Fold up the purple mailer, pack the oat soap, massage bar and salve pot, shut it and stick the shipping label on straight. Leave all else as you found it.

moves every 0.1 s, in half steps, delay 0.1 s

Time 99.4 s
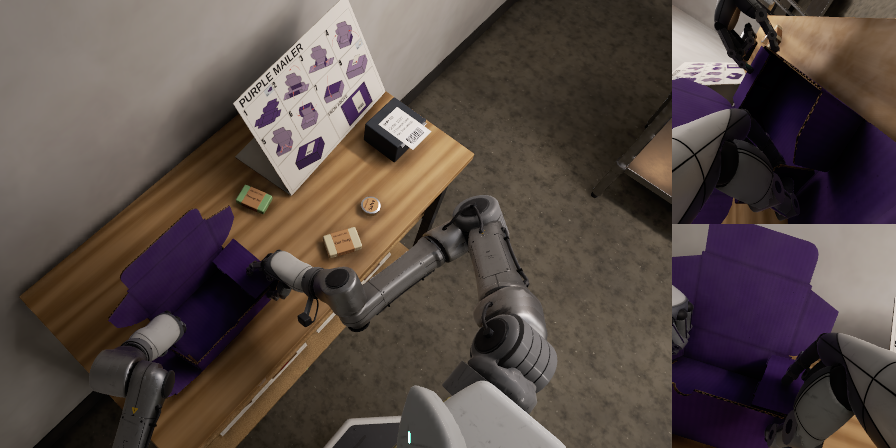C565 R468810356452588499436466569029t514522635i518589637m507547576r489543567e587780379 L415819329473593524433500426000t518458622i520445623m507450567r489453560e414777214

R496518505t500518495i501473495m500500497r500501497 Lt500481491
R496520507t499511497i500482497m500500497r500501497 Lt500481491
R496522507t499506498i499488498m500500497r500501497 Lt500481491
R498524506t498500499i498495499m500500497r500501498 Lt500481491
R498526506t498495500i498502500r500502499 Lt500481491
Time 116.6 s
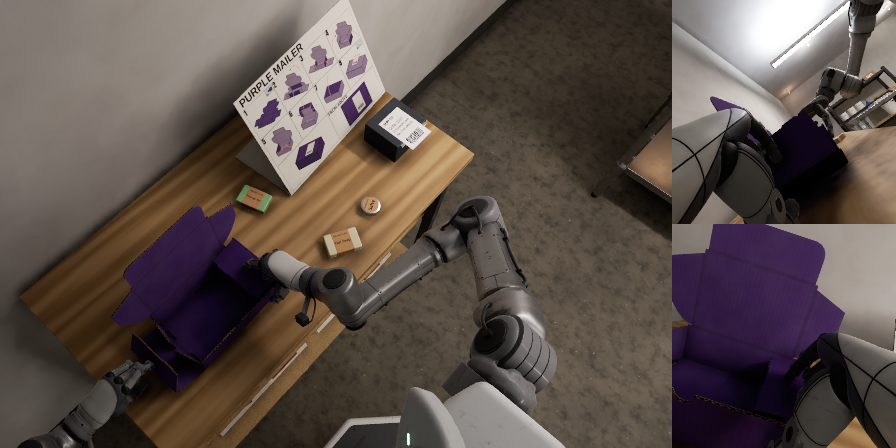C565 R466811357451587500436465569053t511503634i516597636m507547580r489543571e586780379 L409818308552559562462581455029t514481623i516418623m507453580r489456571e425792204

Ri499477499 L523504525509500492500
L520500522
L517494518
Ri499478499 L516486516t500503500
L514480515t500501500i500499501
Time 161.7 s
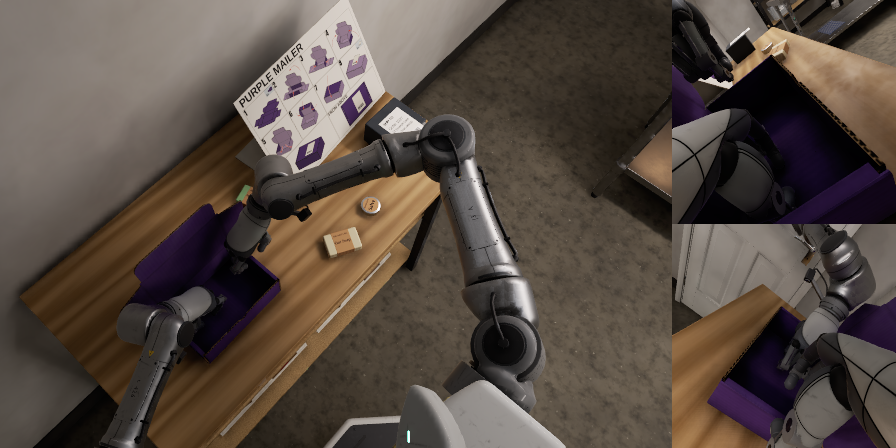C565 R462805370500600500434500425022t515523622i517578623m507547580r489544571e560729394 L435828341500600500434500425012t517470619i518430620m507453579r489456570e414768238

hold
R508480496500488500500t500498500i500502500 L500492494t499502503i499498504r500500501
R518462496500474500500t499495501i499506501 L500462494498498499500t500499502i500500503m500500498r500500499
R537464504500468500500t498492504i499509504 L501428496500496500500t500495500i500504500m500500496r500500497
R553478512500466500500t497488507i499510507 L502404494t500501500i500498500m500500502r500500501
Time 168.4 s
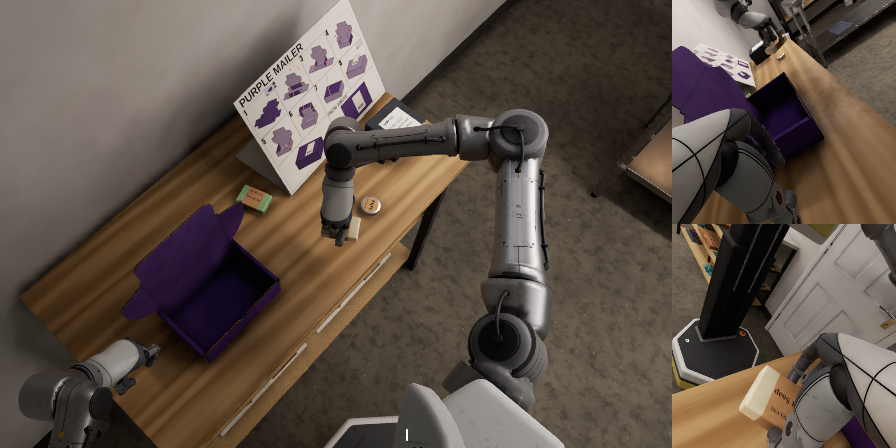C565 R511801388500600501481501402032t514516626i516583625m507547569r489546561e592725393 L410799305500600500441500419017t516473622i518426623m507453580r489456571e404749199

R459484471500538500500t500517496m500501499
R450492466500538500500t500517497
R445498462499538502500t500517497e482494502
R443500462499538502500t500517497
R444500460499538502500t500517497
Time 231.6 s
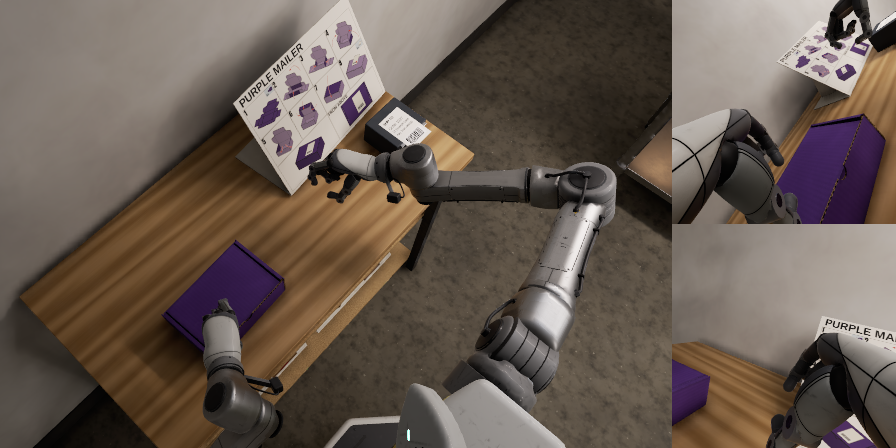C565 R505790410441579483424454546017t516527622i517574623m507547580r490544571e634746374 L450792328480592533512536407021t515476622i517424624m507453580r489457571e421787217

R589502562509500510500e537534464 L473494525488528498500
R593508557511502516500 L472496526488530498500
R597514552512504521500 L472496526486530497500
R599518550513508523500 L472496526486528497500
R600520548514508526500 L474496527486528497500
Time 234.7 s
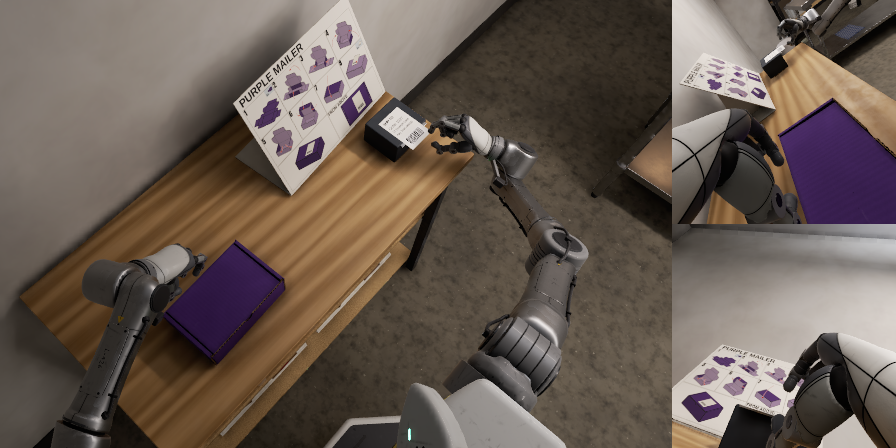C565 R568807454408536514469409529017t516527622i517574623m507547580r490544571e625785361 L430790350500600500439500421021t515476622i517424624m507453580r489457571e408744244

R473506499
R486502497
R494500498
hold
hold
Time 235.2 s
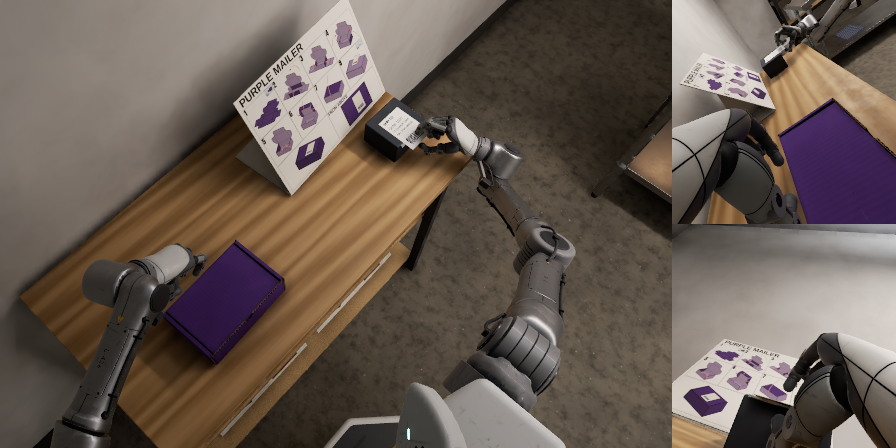C565 R562810455408537515469410529017t516527622i517574623m507547580r490544571e621787363 L431790350500600500439500421021t515476622i517424624m507453580r489457571e408744244

hold
hold
R501496496
R502494494
hold
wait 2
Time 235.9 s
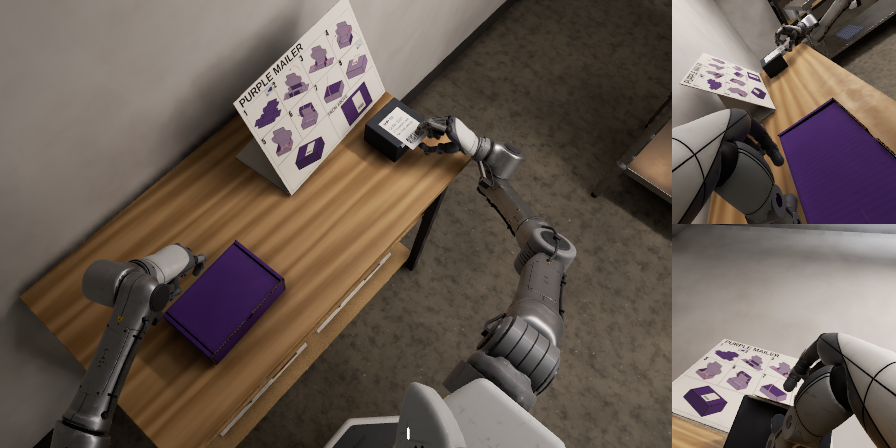C565 R562810455408537515468410529017t516527622i517574623m507547580r490544571e621787363 L431790350500600500439500421021t515476622i517424624m507453580r489457571e408744244

Rt500503500i500497500
Rt501505500i501495500
hold
Rt501505500i501495500
Rt500504500i500495500
Rt501504500i500495500
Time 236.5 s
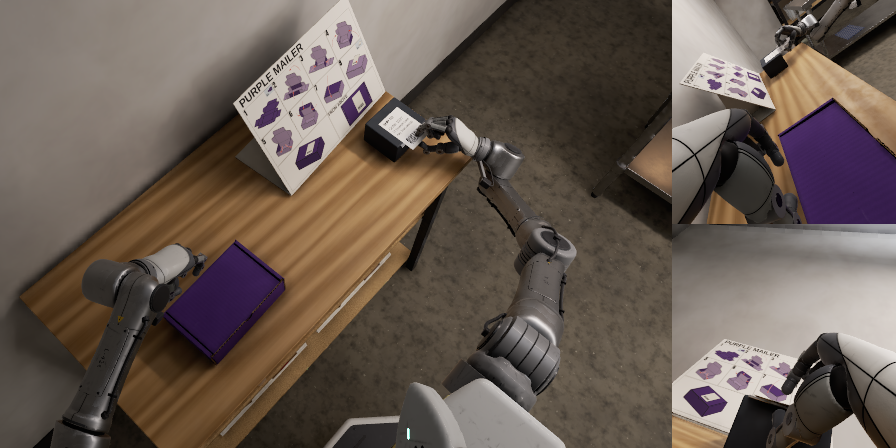C565 R562810454408537515468410529008t517533622i518568624m507547580r490544571e621787363 L431790350500600500439500421021t515476622i517424624m507453580r489457571e408744244

Rt500504500i500495500
Rt501504500i501495500
Rt501504500i501495500
Rt501504500i501495500
Rt500504500i500495500
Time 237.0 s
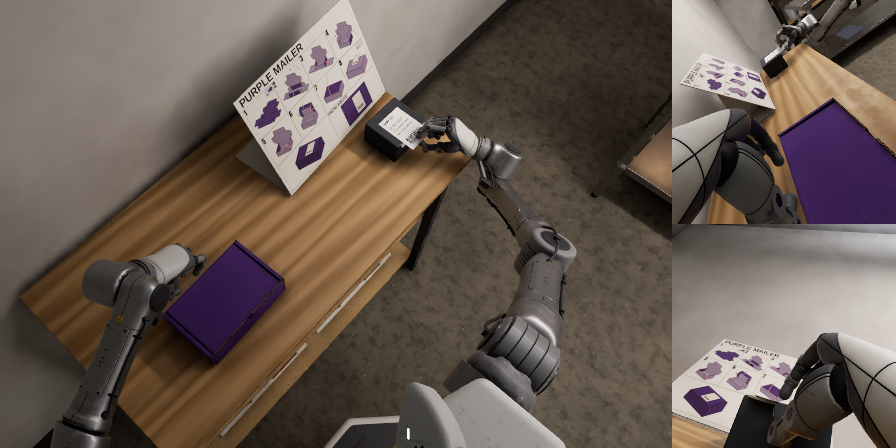C565 R562810454408537515468410529000t518539622i519560624m507547580r490544571e621787363 L431790350500600500439500421021t515476622i517424624m507453580r489457571e408744244

Rt500504501i500495500
Rt501504501
Rt500502499i500497498
Rt501507496i502492495m500500498r500500498
Rt501512493i503487491m500500496r500500497
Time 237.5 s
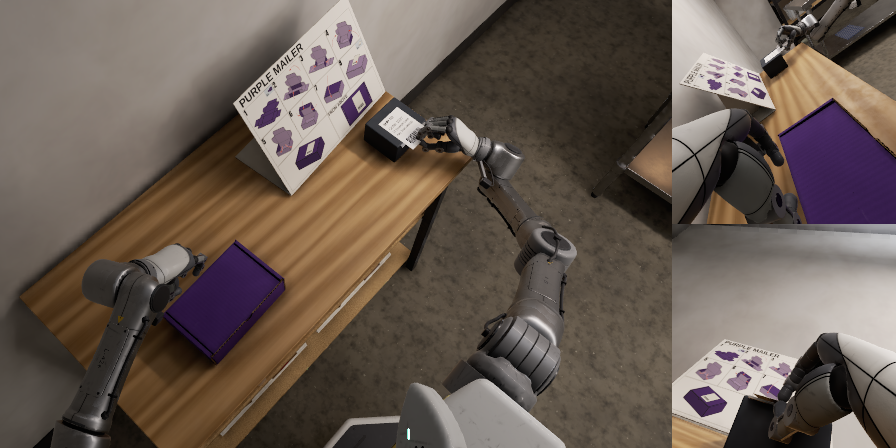C565 R562810454408537515469410529000t518542623i519558625m507547580r490544571e621787363 L431790350500600500439500421021t515476622i517424624m507453580r489457571e408744244

Rt501514494i503485491r500500497
Rt501513494m500500497r500500497
Rt501513495m500500497r500500497
Rt501512495m500500497r500500497
Rt501511495m500500497r500500497
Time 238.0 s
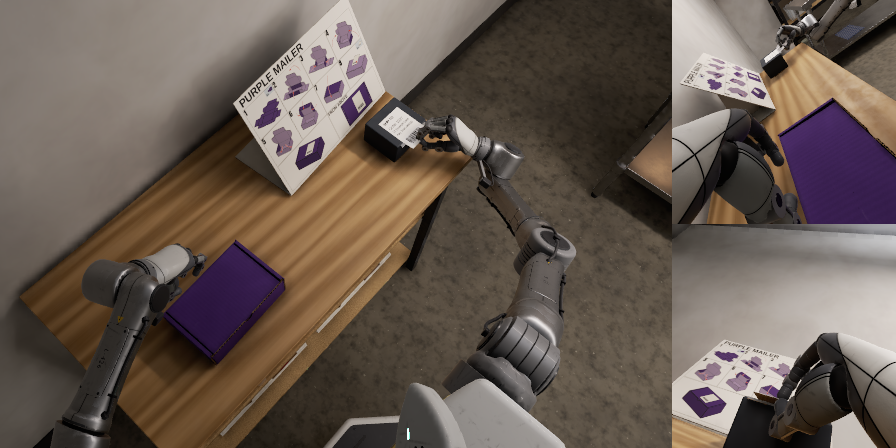C565 R562809455408536515469409529000t519544622i520558624m507547574r490544566e621787363 L431790350500600500439500421021t515476622i517424624m507453580r489457571e408744244

R502494494t501511495m500500497r500501497
R502482494t501511495m500500497r500501497
R505466491t501511495i502485491m500500497r500501497
R508450488t501511495i502485492m500501498
R510430489498500499500t501511495i502486492m500501498r499501498
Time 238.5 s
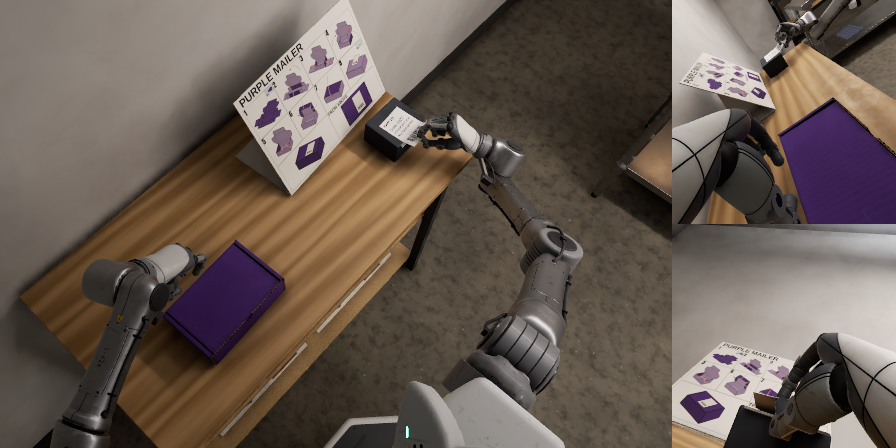C565 R563803454408537515468410529000t519545621i520556623m507547569r490545561e627785361 L431790350500600500439500421021t515476622i517424624m507453580r489457571e408744244

R508414488497498501500t501511495
R494414475497498503500t501512495m500501499r500501499
R467430453495500503500t501512495e543494466
R445454433t501512495r500501500
R431478424497498501500t501512495
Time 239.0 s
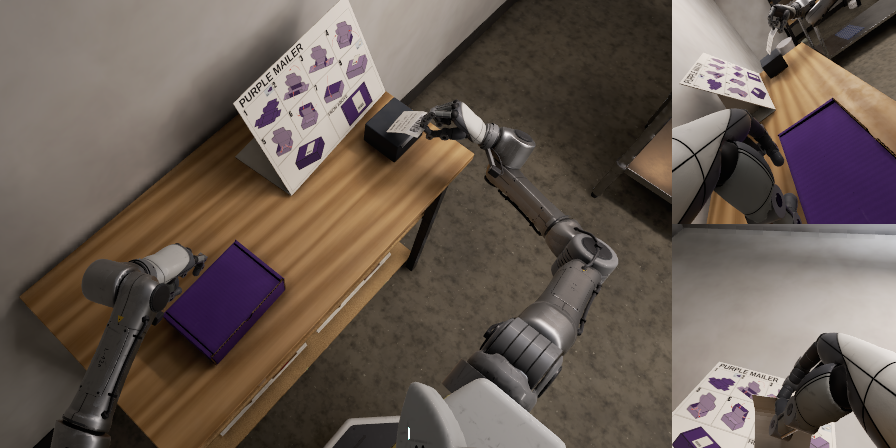C565 R559786447408537513468411532000t519544621i520555623m507548568r489546560e638779356 L431790350500600500439500421021t515476622i517424624m507453580r489457571e408744244

R425494422497498503500t501512495
R421500423497498503500t501512495
R421500423t501512495
R421498421497498501500t501512495
R421498421496498501500t501512495
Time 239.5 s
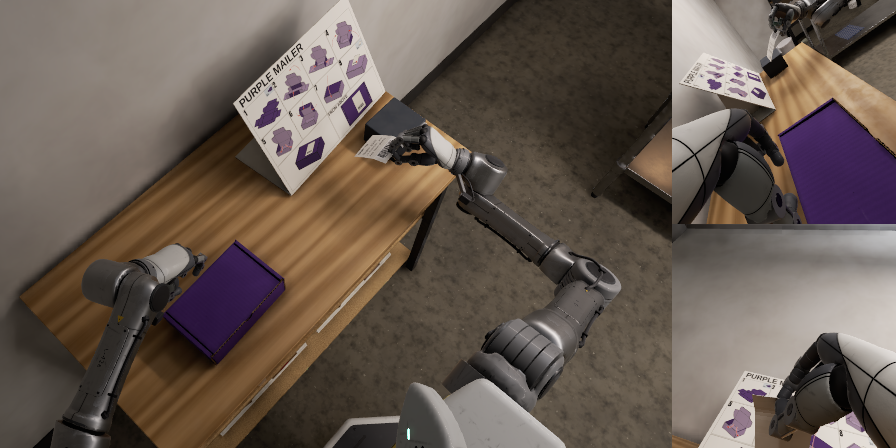C565 R536785425408537510469411534000t519544621i520555623m507548568r489547560e640789343 L431790350500600500439500421021t515476622i517424624m507453580r489457571e408744244

R423500421496500501500t501512495
R422498423497500503500t501512495
R421500423497498503500t501512495
R421498423497498501500t501512495
R422498423497498501500t501512495
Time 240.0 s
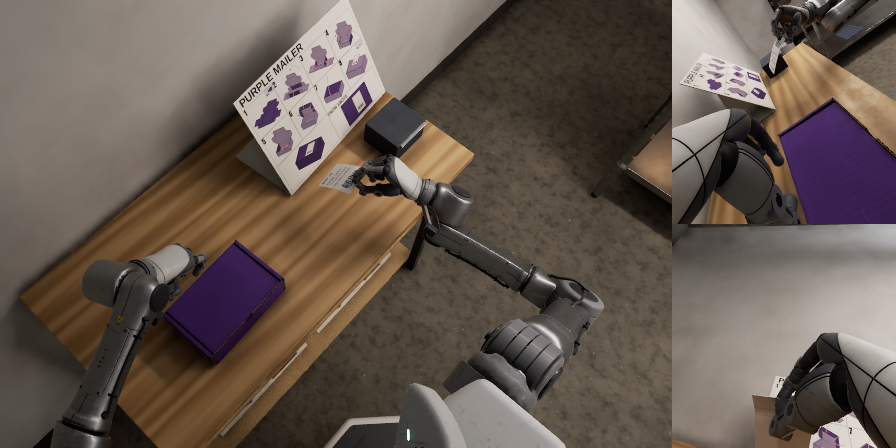C565 R517785407407536509470412537000t519544621i520555623m507548568r489547560e635798337 L431790350500600500439500421021t515476622i517424624m507453580r489457571e408744244

R423498421496498501500t501512495
R423498421t501512495
R422498423497498501500t501512495
R421498423497498501500t501512495
R421498423496498501500t501512495
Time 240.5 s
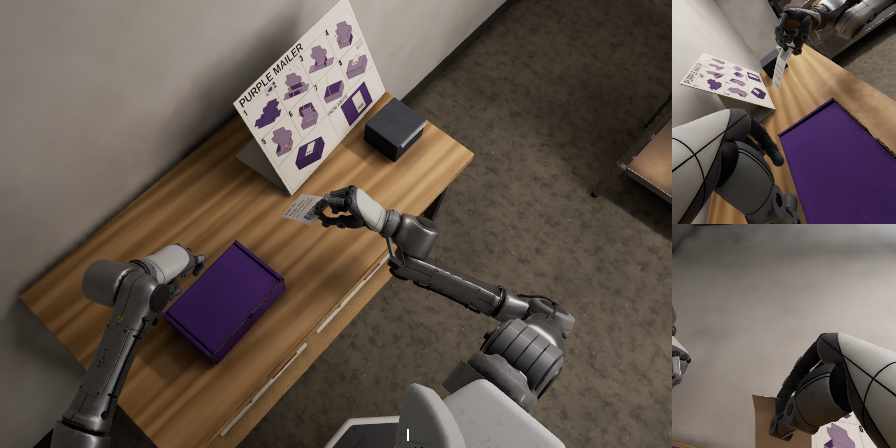C565 R494785385407535507470413540000t519544621i520555623m507548568r489547560e620811330 L431790350500600500439500421021t515476622i517424624m507453580r489457571e408744245

R423498421t501512495
R423500421497498501500t501512495
R423502421497498501500t501512495
R425506422t501512495
R427512423t501512495
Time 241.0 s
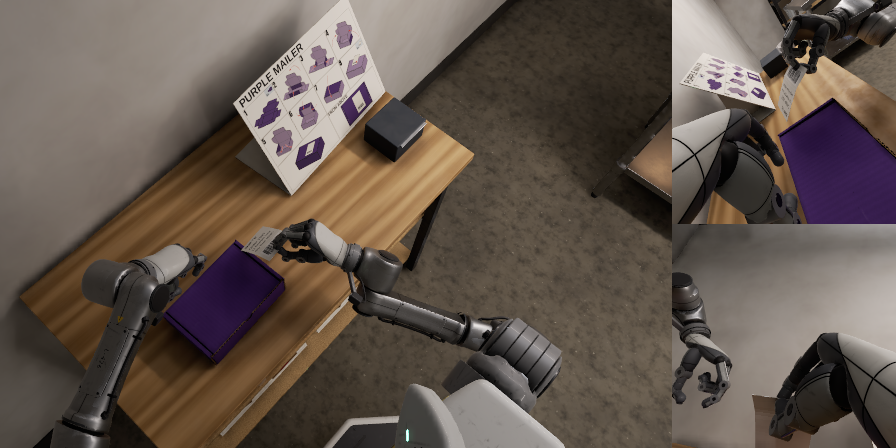C565 R475786366406535505470414542000t519544621i520555623m507548568r489547560e605820323 L431790350500600500439500421021t515476622i517424624m507453580r489457571e408744245

R430516426t501512495
R436516432t501512495
R448514442t501512495e448514459
R460510455t501512495 Le499494502
R476506471t501512495
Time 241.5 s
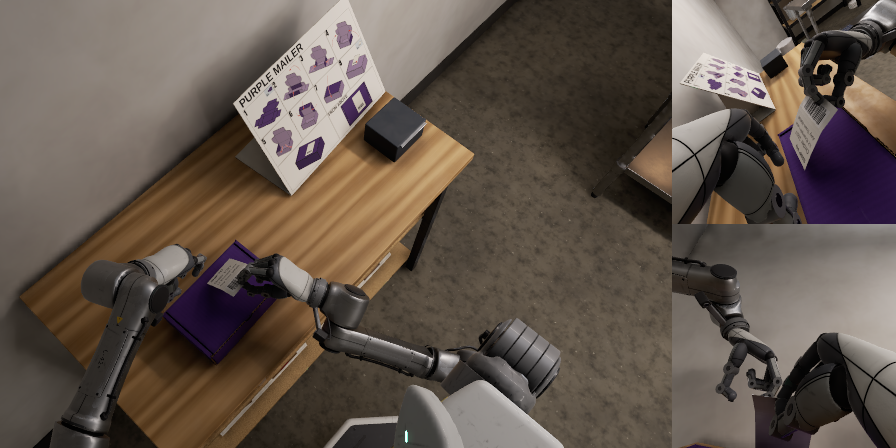C565 R458790349406535505470414542000t519544621i520555623m507548568r489547560e588826308 L430790350501600500439500421021t515476622i517424624m507453580r489457571e408744245

Rt501512495
R501498496t501512495
R503498499t501512495
R503498499498500499500t501512495
Rt501512495
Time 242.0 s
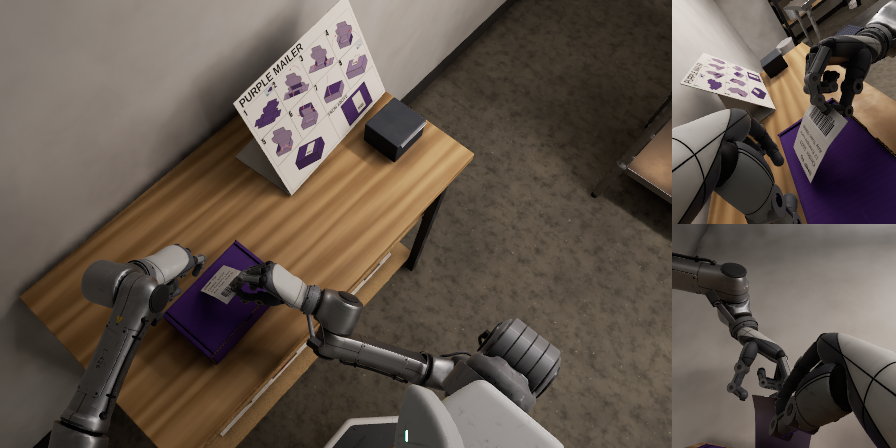C565 R455791347406535505470415542000t519544621i520555623m507548568r489547560e584827305 L430790350500600500439500421021t515476622i517424624m507453580r489457571e408743244

Rt501512495
R499504502502502501500t501512495 L510506508
R499512504502508501500t501512495 L522520522500502500500
R499520504500510500500t501512495 L531530534499504502500
R502522501t501512495 L534532537
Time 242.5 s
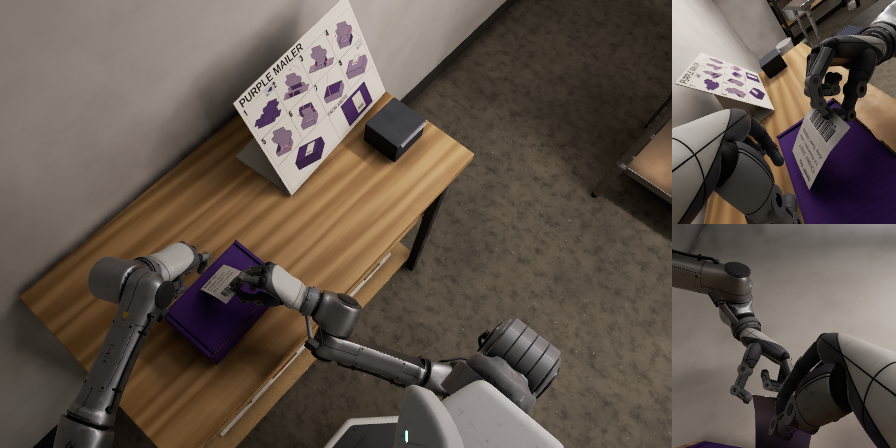C565 R455792347407535508471414543000t519544621i520555623m507548568r489547560e583827302 L433793353501600500438500421021t515476622i517424624m507453580r489457571e409744247

R505522497t501512495 L533532532502502501500
R508522496t501512495 L531534527502502501500
R509522492t501512495 L521534518
R510518491t501512495 L516532510
R507512492t501512495 L510530501
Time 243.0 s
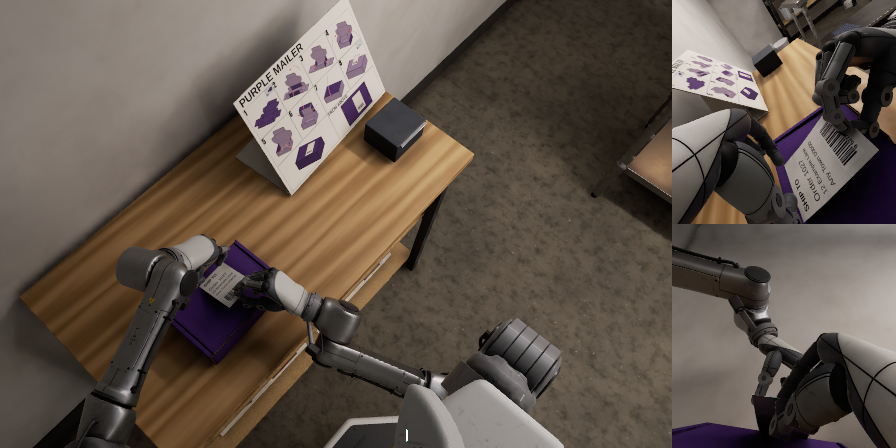C565 R456799346407535509472415544000t519544621i520555623m507548568r489547560e583827293 L440803361500600500437500422021t515476622i517424624m507453580r489457571e415751256

Rt501512495 L508526496
R503500499t501512496 L504522495
Rt501512496 L503518497500502500500
Rt501512495 L503516497
Rt501512495 L503516497
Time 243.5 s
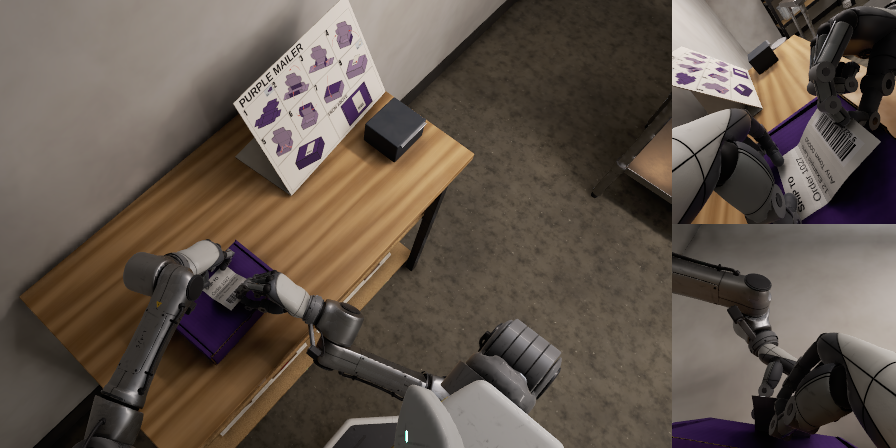C565 R457800346407535509472415544000t519544622i520555624m507548568r489547560e584827292 L441808361500600500436500423021t515476622i517425623m507453580r489457571e416754256

R501498498t501512495 L504512495i500498501
R500500500t501512495 L504500495t500499501
R499502502t501512495 L510492491i499498502
R499502502t501512495 L520490484i499498502
R497500501t501512495 L521500482
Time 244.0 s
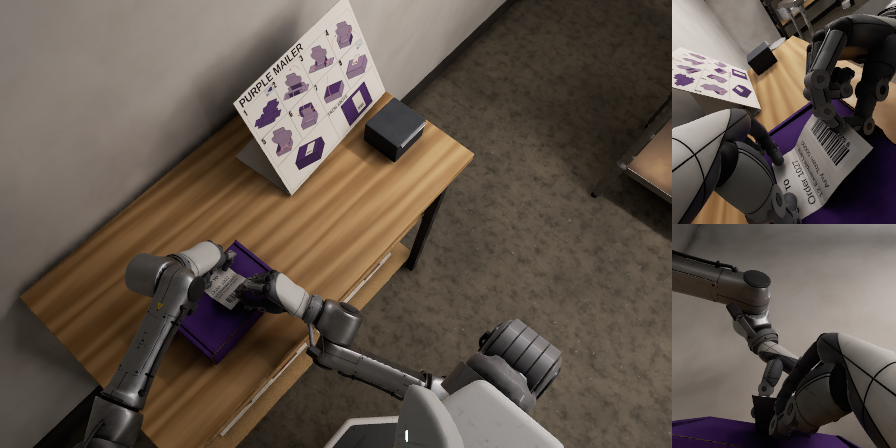C565 R456801347407535509472415544000t519544621i520555624m507548568r489547560e583827293 L443808359500600500436500423021t515475622i517423624m507453580r489457571e415754255

Rt501512495 L513516487i500501500e500506494
Rt501512495 L506514496i500501499
Rt501512495 L503500497
Rt501512495 L510490491
Rt501512495 L520484484
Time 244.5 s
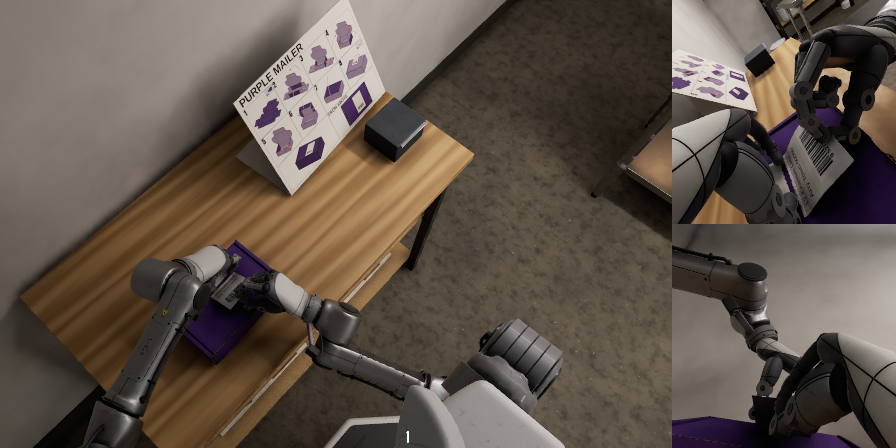C565 R456801347407535509472415544000t519544621i520555624m507548568r489547560e583827292 L445808358500600500436500423021t515475622i517423623m507453580r489457571e415754253

Rt501512495 L523490482
Rt501512495 L515506486
R503498499t501512495 L507522492500500500500
Rt501513495 L506532496
Rt501514494 L504532495
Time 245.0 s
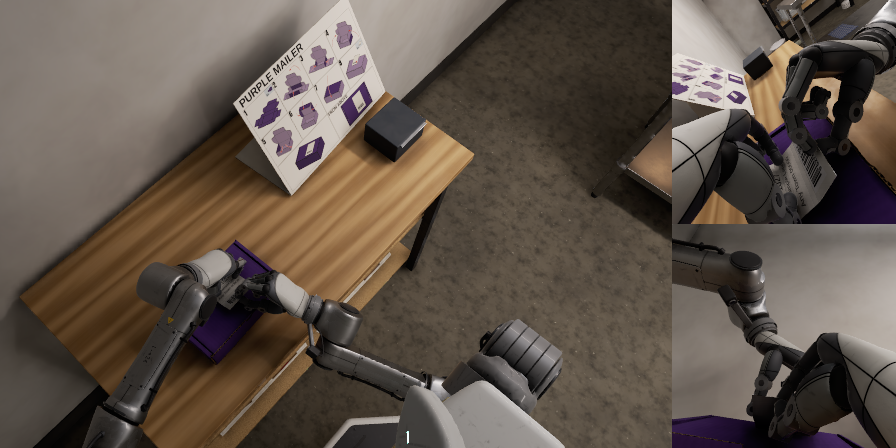C565 R456802347407536509471415544000t518542622i520556624m507548568r489547560e583827292 L448808355500600501436501423021t515476621i517424622m507453580r489457571e414755251

Rt502515494
Rt502515494 Lt500496501i500502501m500500499r500500499
Rt502515494 Lt500493500i500505500m500500496r500500497
Rt502515494 Lt500489499i501509499
Rt501508497i502493496 Lt500490499i501508499m500500497r500500497
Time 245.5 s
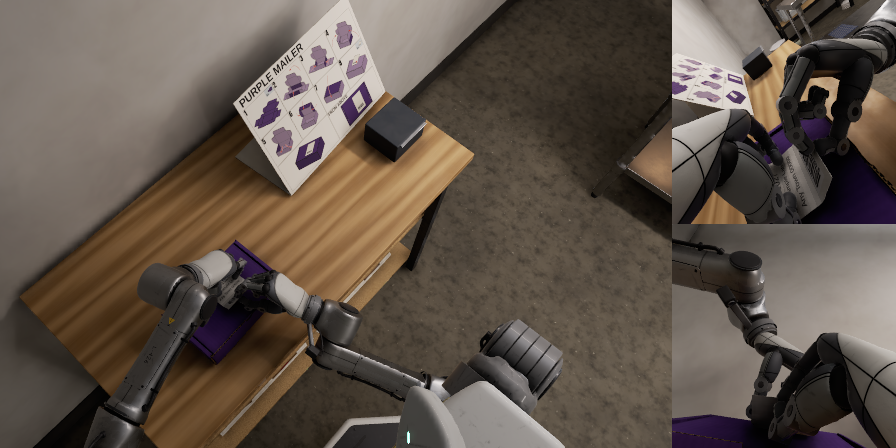C565 R456801347407536509472415544000t518541622i520556625m507548568r489547560e583827292 L448809355500600501436501423019t516474620i518425621m507453577r489457569e414755251

Rt500500501i500499500 Lt500493500m500500497r500500497
Rt500499500i500501500 Lt499499502i500501502m500500497r500500497
Lt499502503i499498503m500500497r500500497
Rt501502498i500502500 Lt499504503i499496503m500500497r500499497
Lt499505502i499495503
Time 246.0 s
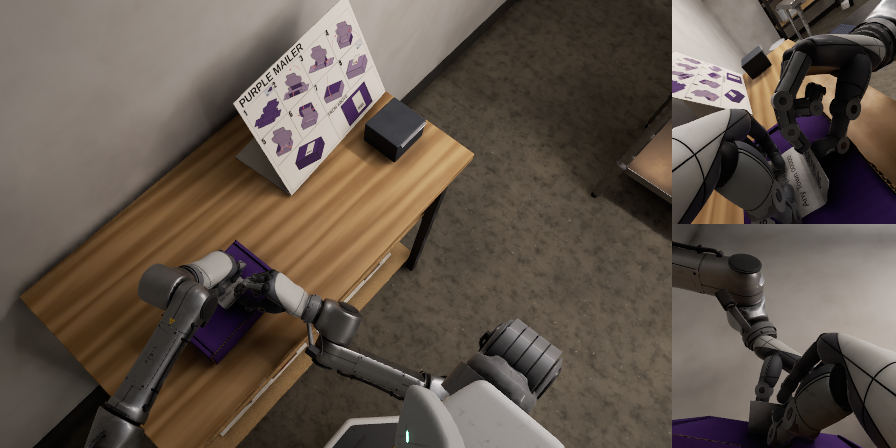C565 R456801347407535509472415544001t517536624i520557625m507548568r489547560e583827293 L448810355500600501436501423008t517467619i519432620m507453573r489457565e414756251

Rt500500498i499505500m500500501 Lt499506502i499494503m500499500r500499500
Rt500497497i499510499m500499506r500498505 Lm500500502r500500502
Rt499493499i498510499m500498508r500499505 Lt499507503m500500504r500500503
Rt499496500m500498508r500499506 Li499493504m500501504r500500503
Rt500499501m500500506r500499506 Lr500500503
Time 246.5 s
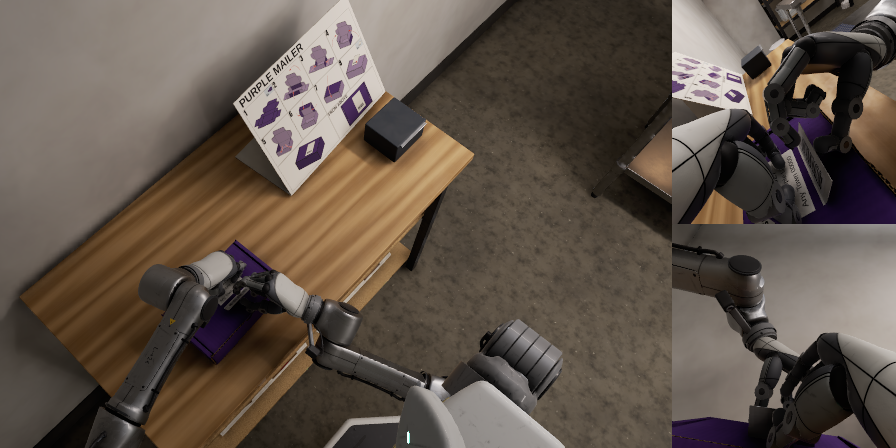C565 R456801346407535509472415544008t517533622i518567624m507547574r489545565e583827292 L448810355500600501436501423010t517468619i519431620m507453574r489456566e414756251

Rm500500502 Li499493503m500500502
R500498500m500500502r500498504 Lm500500502r500501502
R500492500m499500502
R503486499 L501516498
R505484497 Lm500500501r500500501
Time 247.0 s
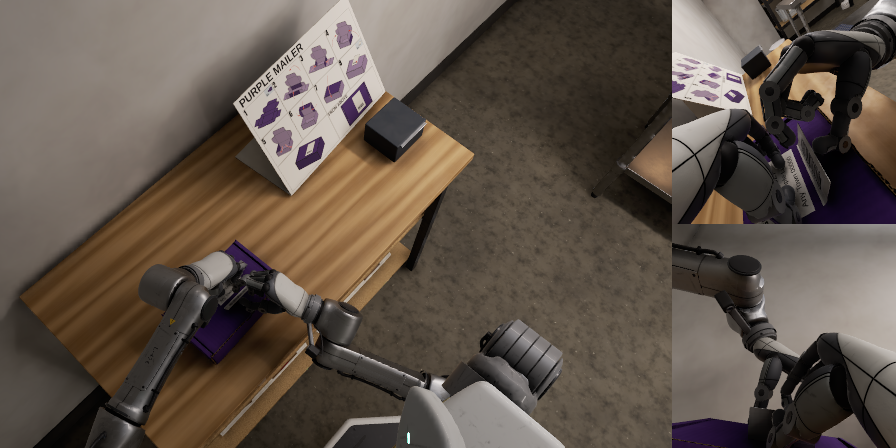C565 R456800346407535509472415544009t517533623i518569624m507546579r489543571e583827293 L448810355500600501436501423011t517469620i519430620m507453577r489457569e414756251

R508486496m500501501
R509486492
R512484489 Lm500500501
R517482487
R517484487
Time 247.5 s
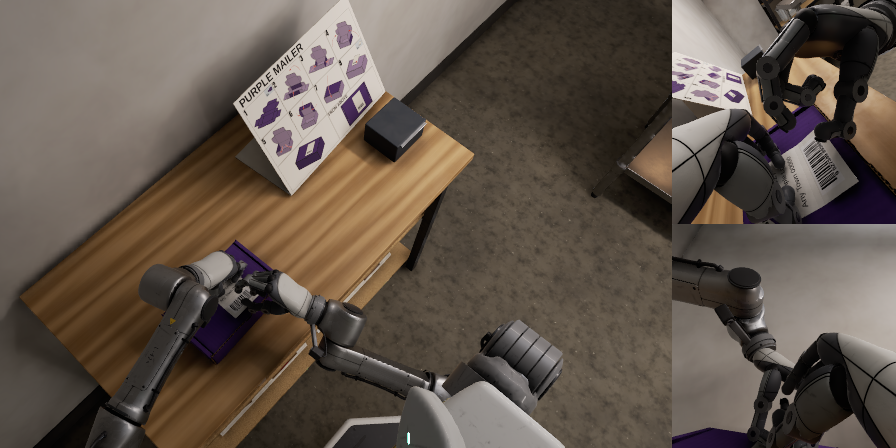C565 R459795344407535509472415544009t517533623i518569624m507547580r489543571e586827294 L449810355500600501436501423011t517469620i519430620m507453579r489456570e414756251

hold
R503498499 Lt499506502
hold
hold
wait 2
R501502503
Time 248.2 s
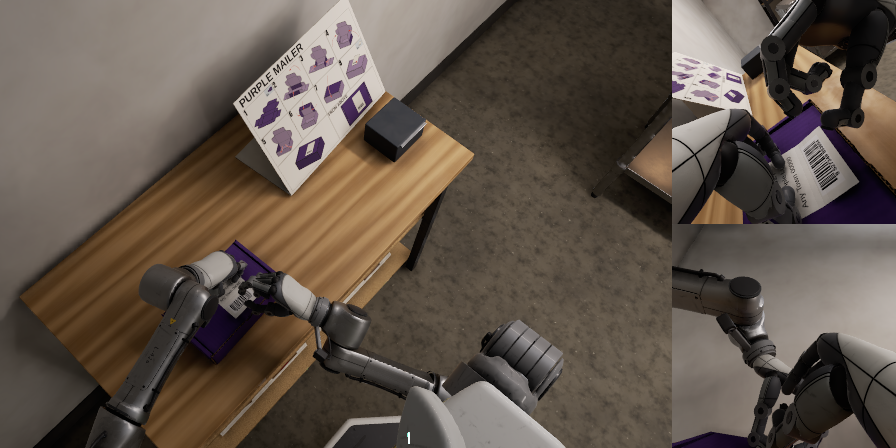C565 R460794343407535509472415544009t517533623i518569624m507547580r489543571e587827293 L449810355500600501436501423012t517469619i519430620m507453579r489456570e414756251

R501502504
hold
hold
hold
R523490506 L497500495
R547480516 L497488495
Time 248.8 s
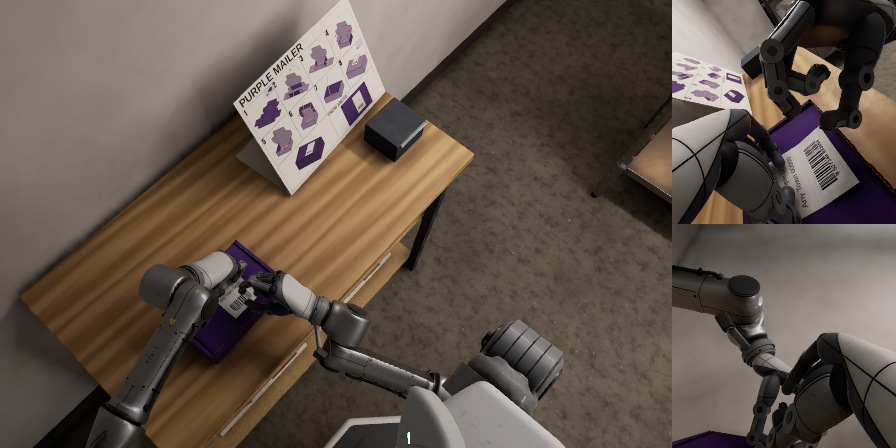C565 R460794344407535509472415544009t517533623i518569624m507547580r489543571e589827294 L449810355500600501436501423012t517470620i519430620m507453579r489456570e414755251

R559476537 L499488496
R560478554 L506492496i499498501m500500501r500500502
R553484568 L517494487
R547488575 L529496478r500500501
R543490578 L521506482
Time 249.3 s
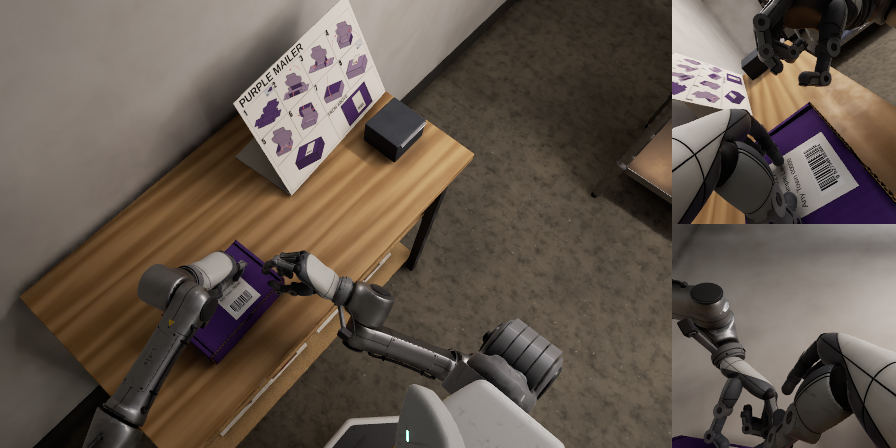C565 R474790355407536509472415544009t517533623i518569624m507547580r489543571e601824306 L449808353500600500436500423020t516475622i517424623m507453580r489457571e413755250

R543492578 L508514490
R541492573 L501504498
R534492562 L503492497
R519494536 L515490486
L525492477
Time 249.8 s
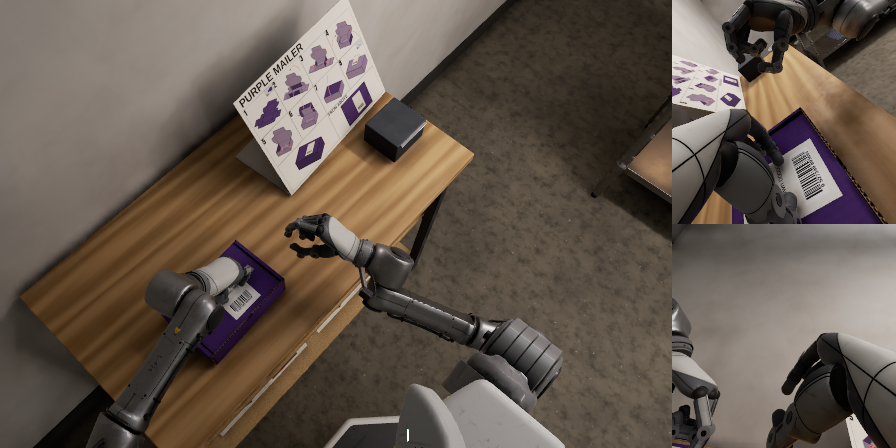C565 R484788375407535509472415544009t517533623i518569624m507547580r489543571e611818322 L452808351500600500436500423020t516475622i517423623m507453580r489456571e413756248

L520504479e498504493
L508514490e500502500
R501500498 L501506498e501500503
L503492497
L515488488
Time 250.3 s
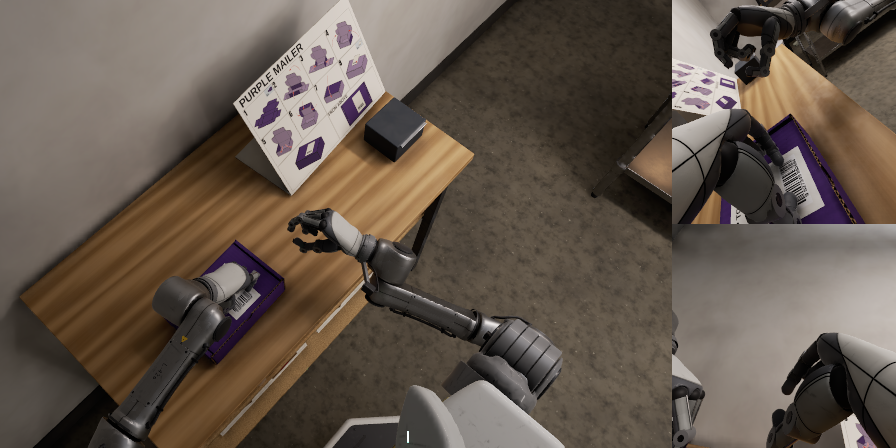C565 R485788377407535509472415544009t517533623i518569624m507547580r489543571e611818322 L456809348500600500436500423020t516475622i517424623m507453580r489456571e412756247

L524492479
L519504481
L508510490
L501484496
L497454495
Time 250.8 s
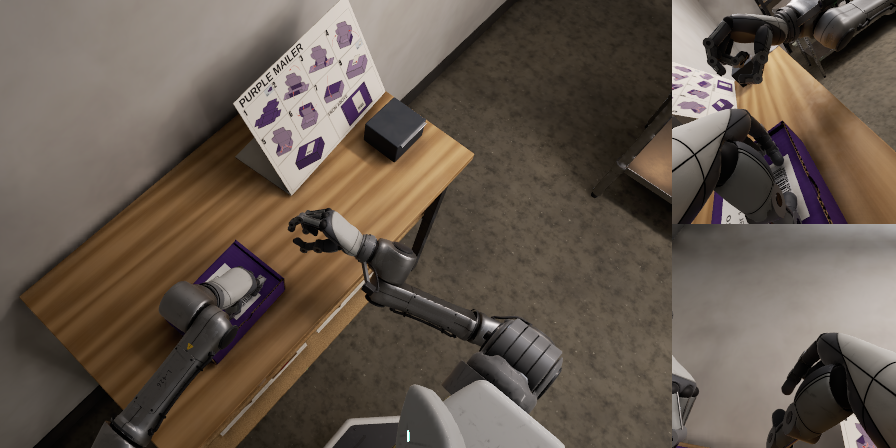C565 R485788377407535509472415544009t517533623i518569624m507547580r489543571e611818322 L459809345500600500436500423020t516475622i517423624m507453580r489456571e412757245

L483446475
R501498496 L466456451
L453464433
L445468426
L441474423
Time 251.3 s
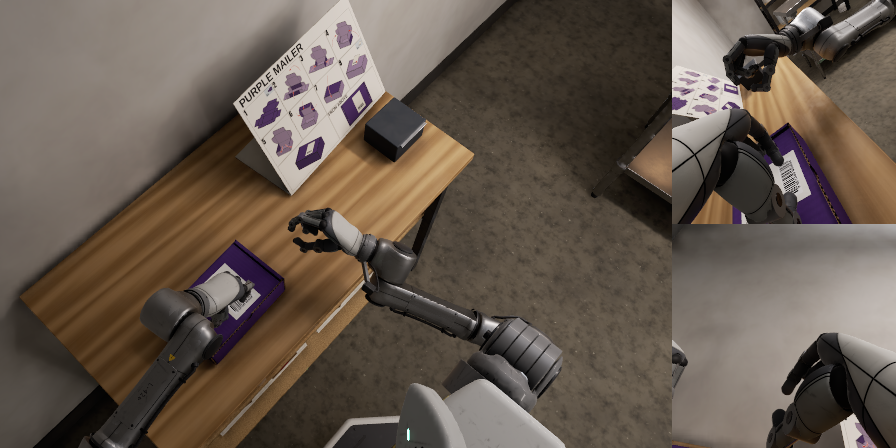C565 R485788377407535509472415544009t517533623i518569624m507547580r489543571e611818322 L453798337500600501436500423020t516475622i517423624m507453580r489456571e407750236

L441480423
L441484423
L441484425
L445486431e494470430
L453488440
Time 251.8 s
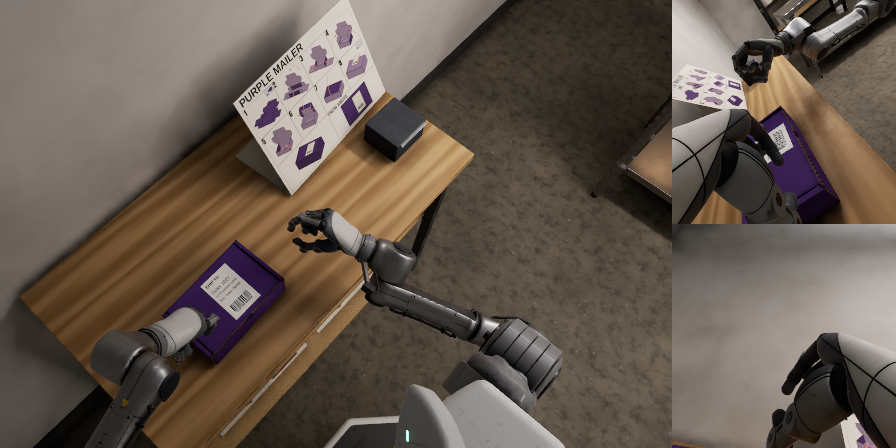C565 R485788377407535509472415544009t517533623i518569624m507547580r489543571e611818322 L437793317500600501436501423020t516475622i517423624m507453580r489456571e402744213

L472492463
hold
L500500500
hold
hold
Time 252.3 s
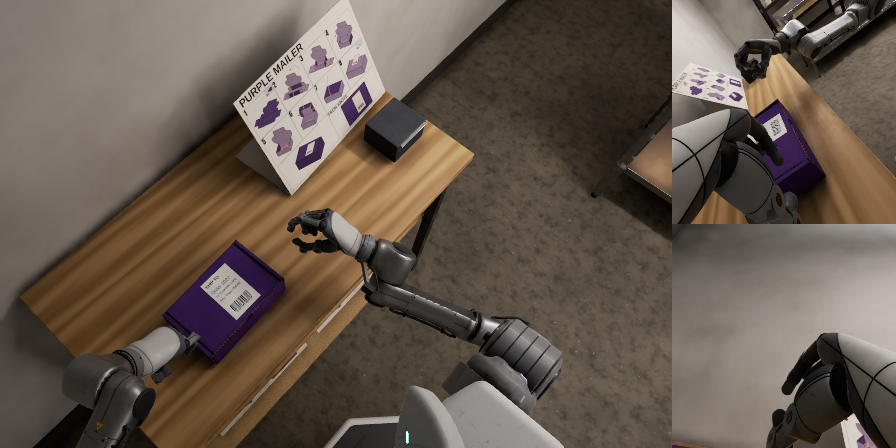C565 R485788377407535509472415544009t517533623i518569624m507547580r489543571e611818323 L430791309500600501436500423020t516475622i517423624m507453580r489456571e402740204

hold
R503498497
R503498497 L503498499
hold
hold
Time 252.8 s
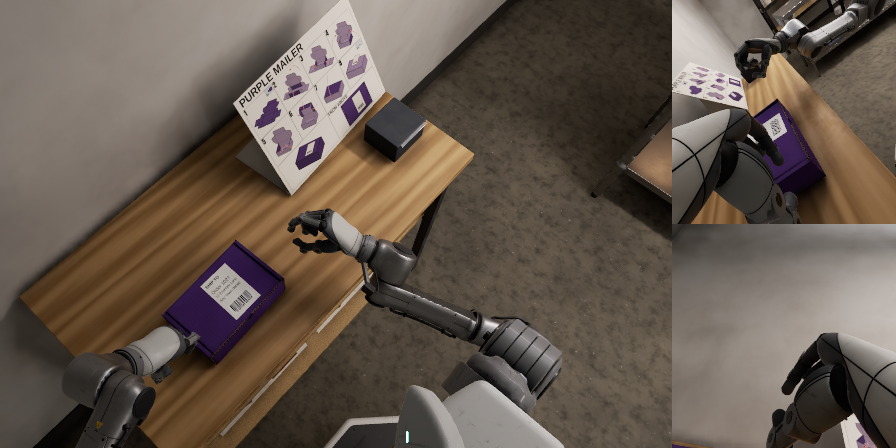C565 R485788376407535509472415544009t517533623i518569624m507547580r489543571e611818322 L430791309500600500436500423020t516475622i517423624m507453580r489456571e402740204

hold
hold
hold
hold
hold
